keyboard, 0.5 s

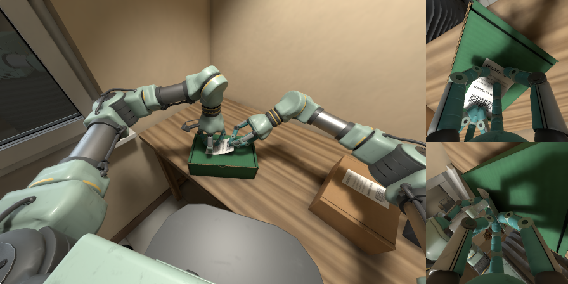R 75 379 383, -79 61 -9, 40 40 -83, 0, tips 0 -6 146, 7 4 146, -7 3 146. L -7 399 389, 0 100 0, -83 0 56, 29, tips 0 22 147, 20 -11 147, -19 -11 146. Base. Camera 495, 0 70 71, 100 0 0

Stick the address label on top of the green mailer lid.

R> z9 thumb 0 -10 3 index 12 7 4 middle -12 7 6 L> f1 middle -2 -1 1
